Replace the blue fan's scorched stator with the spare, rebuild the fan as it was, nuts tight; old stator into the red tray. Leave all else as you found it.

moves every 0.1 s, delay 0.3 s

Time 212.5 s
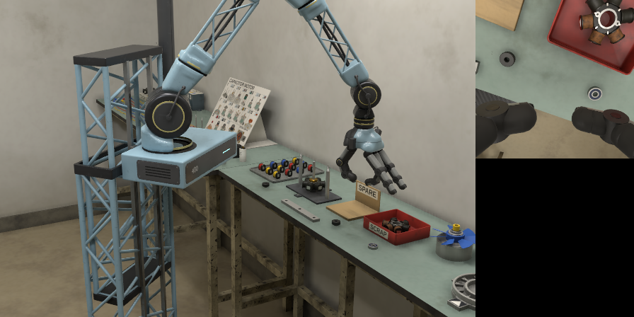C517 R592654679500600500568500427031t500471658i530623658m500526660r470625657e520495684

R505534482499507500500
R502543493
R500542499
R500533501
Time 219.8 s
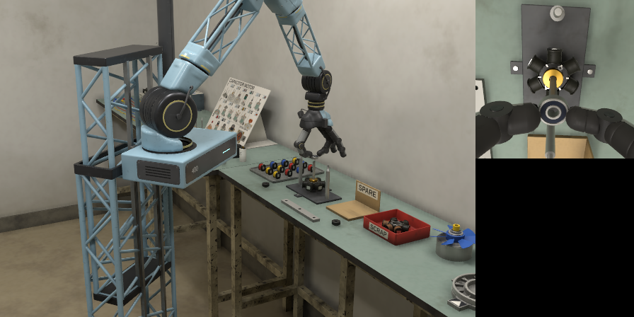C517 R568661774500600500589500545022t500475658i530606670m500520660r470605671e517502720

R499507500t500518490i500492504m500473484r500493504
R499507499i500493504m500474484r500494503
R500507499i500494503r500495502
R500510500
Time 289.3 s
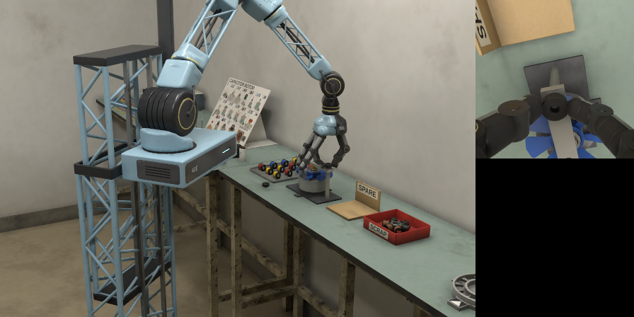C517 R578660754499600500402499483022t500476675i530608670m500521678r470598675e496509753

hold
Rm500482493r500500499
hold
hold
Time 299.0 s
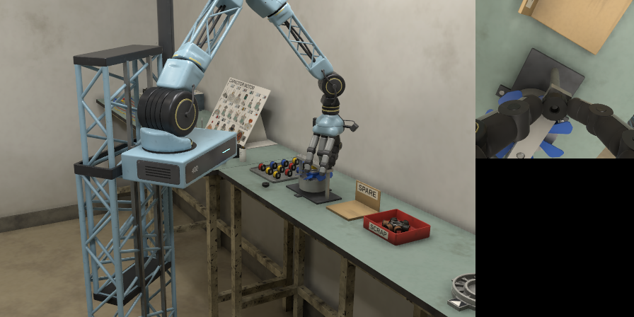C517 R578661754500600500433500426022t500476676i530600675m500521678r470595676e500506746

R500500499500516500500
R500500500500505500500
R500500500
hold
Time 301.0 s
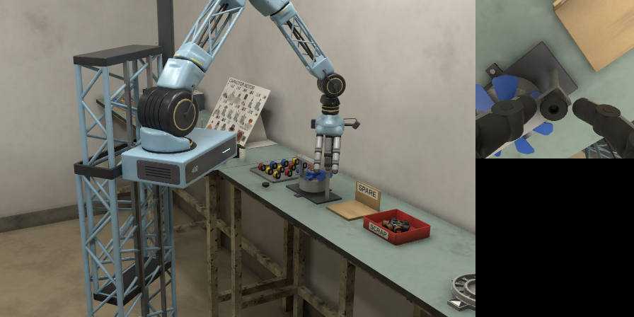C517 R578661754500600499486499401035t500470676i530621660m500528678r470620661e503504740

R500499500500448501500
R500500500500447500500
R499500499500446500500
R500500499500446500500
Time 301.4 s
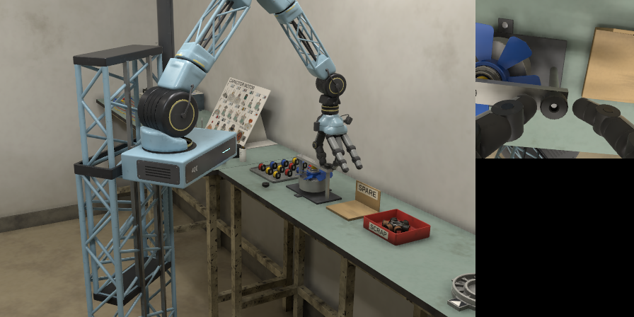C517 R578660754500600499559499419035t500470676i530624657m500528678r470625657e509501730

R500499500500446500500
R500499500500446500500
R499499499500446500500
R500500499500447501500
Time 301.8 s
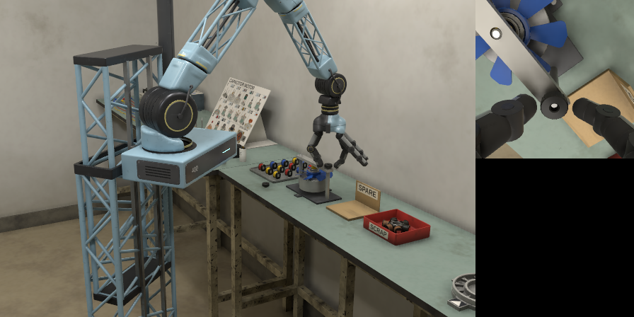C517 R578661754501600499599499486035t500470676i530624657m500528678r470625657e514500721

R500500499500447501500
R500500500500446500500e513503480
R500500500500447500500
R500500500500448500500
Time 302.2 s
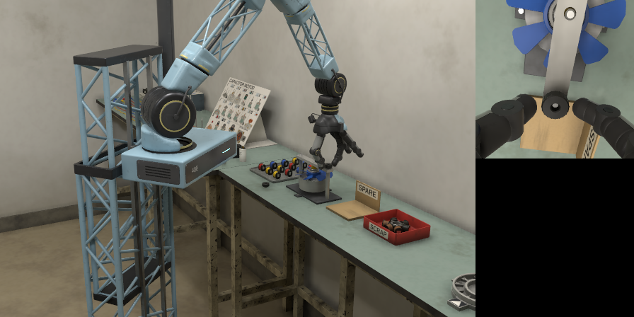C517 R578660754500600500579500562035t500470676i530624657m500528678r470625657e520500711

R501500499500449500500
R500499499500449500500
R500499500500448500500
R500500500500448500500
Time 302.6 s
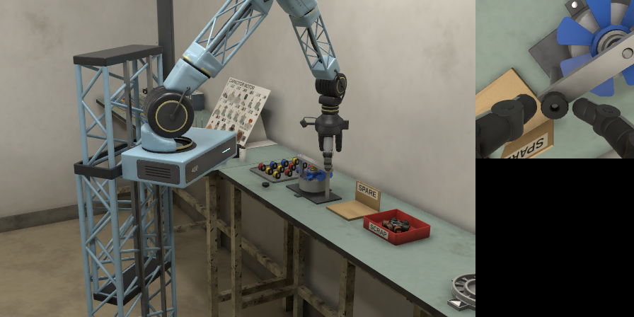C517 R578660754500600500512500599035t500470676i530624657m500528678r470625657e525502702

R500500499500449500500
R500500500500450500500
R500500500500452500500
R500500500500458500500
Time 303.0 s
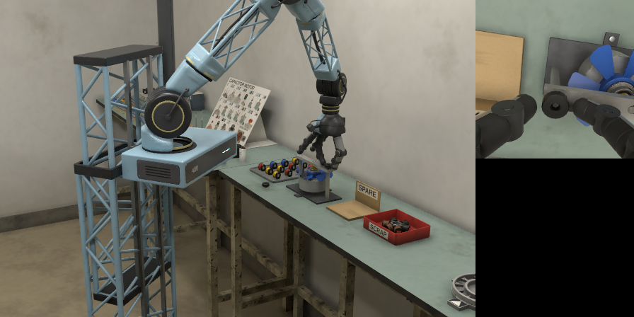C517 R578660754500600500439500579035t500470676i530624657m500528678r470625657e531505692

R500500500500467500500
R500500500500481500500
R500501500500493500500
hold
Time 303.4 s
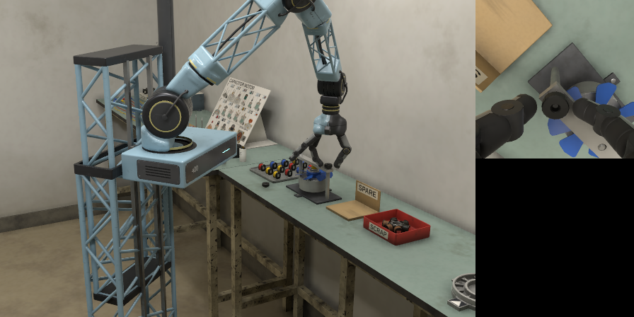C517 R578660754500600500403500525035t500470676i530624657m500528678r470625657e537509683

hold
R499499500500501500500t500501500m500498500
R499499500500502500500t500505500m500495500
R499500500500503500500m500495500
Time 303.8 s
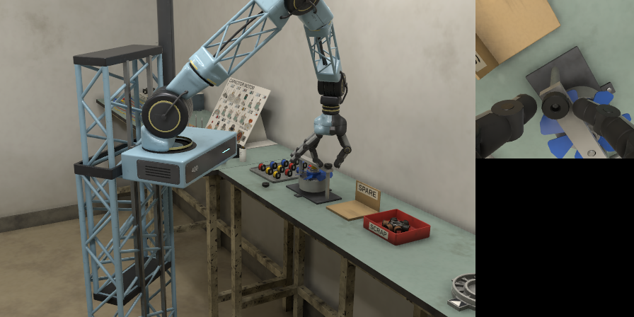C517 R578660754499600500401499513035t500470676i530624657m500528678r470625657e538511681

R500500500500503500500t500505500m500495500
R500500500500502500500t500505500m500495500
R500499500500502500500t500505500m500494500
R500500500500502500500t500501500m500498499
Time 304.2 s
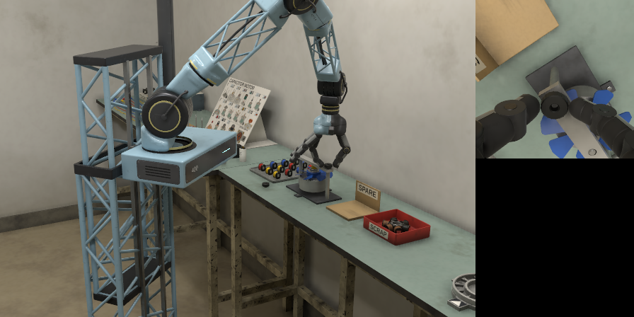C517 R577660754499600500401499516027t500474676i530624657m500524678r470625657e538510681

R500500500500504500500t500506498i500497502m500490496r500498501
R499500500500514500500t500511496i500493506m500481492r500495505
R499500500500526500500t500515494i500493506m500476490r500492506
R500500500500538500500i500492506r500492506
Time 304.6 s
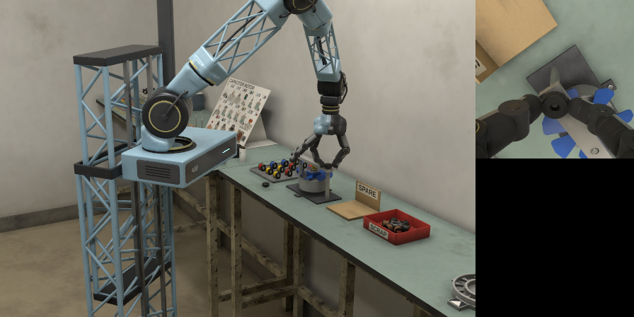C517 R578660754499600500402499519024t500476676i530624657m500523679r470625657e538510682

R500499500500546500500t500515494i500492506m500477491r500492506
R500499499500550500500i500492506r500492505
R500499500500551500500i500492505r500492505
R500499500500551500500i500492505r500492505
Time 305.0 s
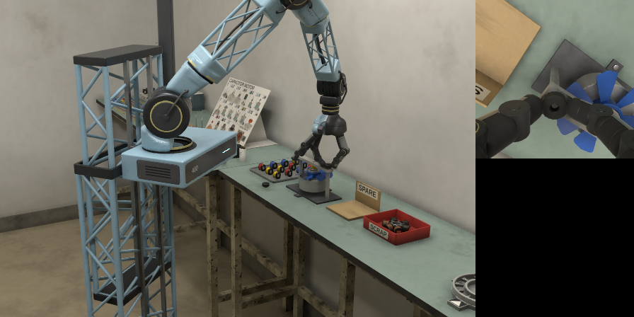C517 R578660754500600500419500559021t500477675i530616664m500521678r470616664e535508686

R500499500501552500500i500492505r500492505
R500499500501553500500i500492505r500492505
R500499499500553500500i500492504r500492504
R500499500500553500500i500495502r500492504
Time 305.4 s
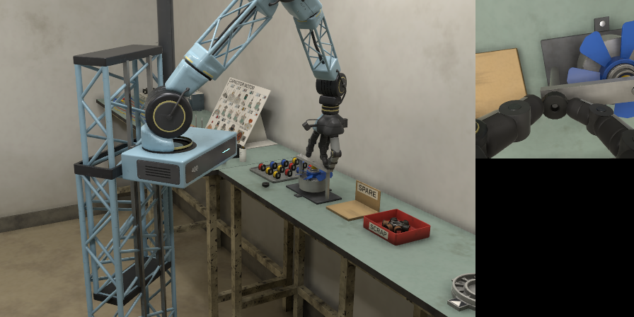C517 R578660754500600500482500598021t500477675i530606670m500521678r470607670e529504696

R500499500500553500500
R500499500500553500500i500497501r500496502
R500500500500553500500
R500499500500552500500
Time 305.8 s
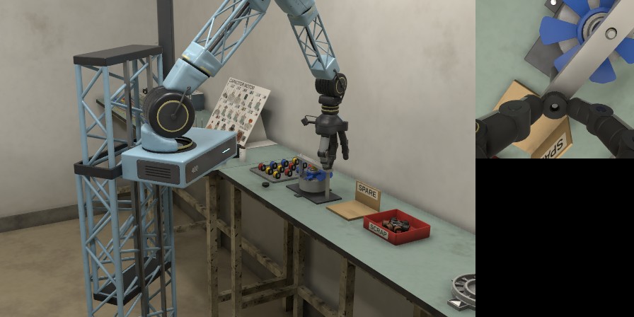C517 R577660754500600500557500582021t500477675i530598675m500521678r470597675e524501705

R500499499500552500500
R500499499500553500500
R500499499500553499500
R500499500500545499500
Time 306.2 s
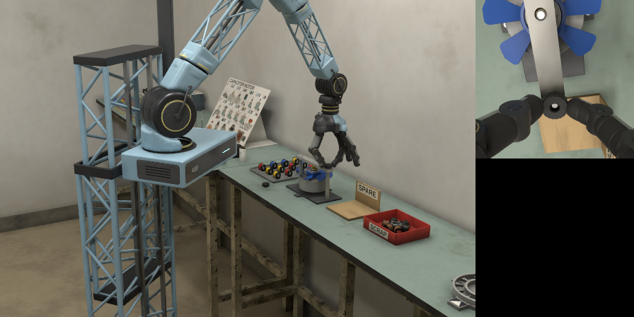C517 R578660754500600500598500518021t500477675i530595676m500521678r470595676e518500714

R500499500500536500500
R500500499500530500500
R500500499500527500500e490501514
R500499500500526500500
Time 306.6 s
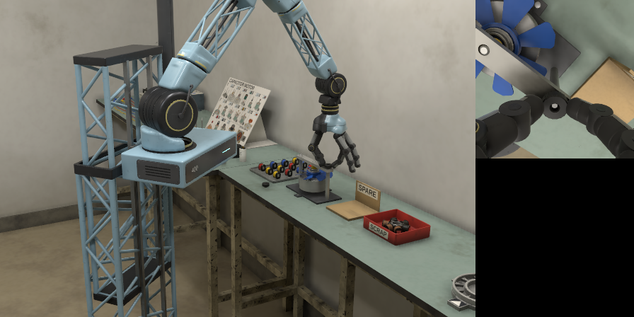C517 R578660754500600500586500449021t500477675i530595676m500521678r470595676e513500723

R500499500500526500500
R500500499500525500500
R499500499500525499500
R499500499500526500500
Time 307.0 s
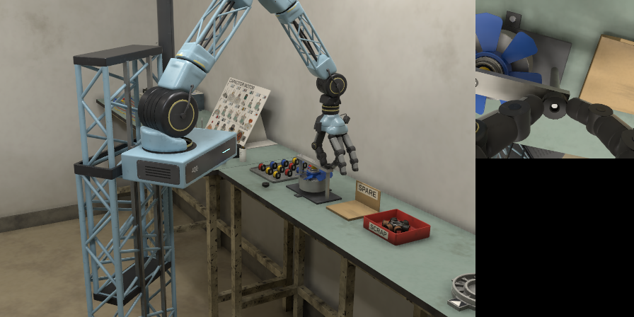C517 R578660754500600500558500419021t500477675i530595676m500521678r470595676e510501729

R500500499500526500500
R500500500499526500500
R500500500499526500500
R500501500500521500500
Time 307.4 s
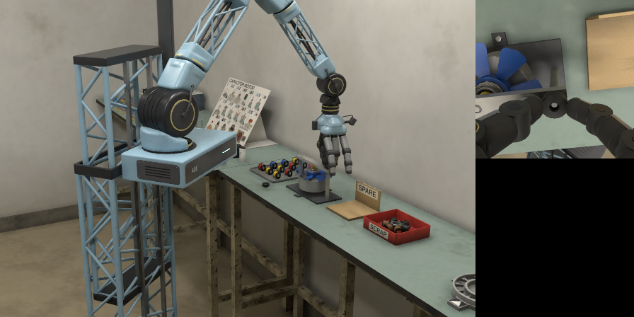C517 R578660754500600500524500403020t500477675i530595676m500521678r470595676e507501733

R500500500500494500500
hold
hold
Rt500509497i500501500m500484494r500501499
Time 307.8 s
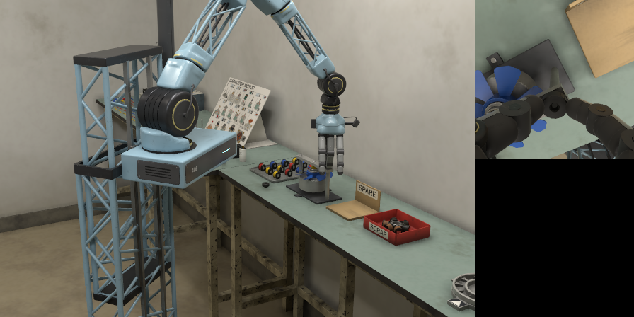C517 R578660754500600500494500400020t500477675i530595676m500521678r470595676e505503737

Rt500505499i500505498m500489496r500505498
R500500500t500502500i500509495m500493498r500510495
Ri500512493r500513493
Ri500511493r500512493
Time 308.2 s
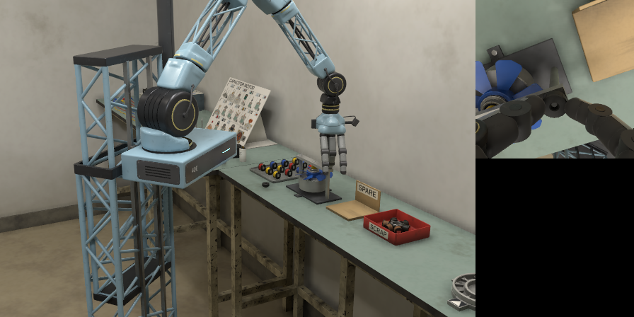C517 R578660754500600500505500400019t500478675i530596676m500520678r470595676e505502736

Ri500509495r500509495
R500500500i500506496r500506496
Ri500504498
hold
